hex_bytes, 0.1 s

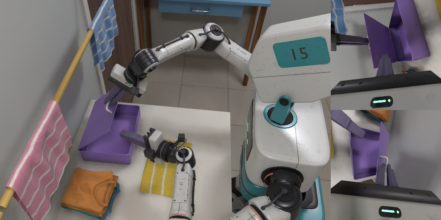R -212 829 793, -58 81 8, -80 -59 10, 8. L -153 891 687, -83 18 53, 15 98 -10, 0. Base. Camera 1054, 0 74 67, 100 0 0

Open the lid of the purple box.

7FF80B7FD800800800F387F37CD856800800800FFF800800800
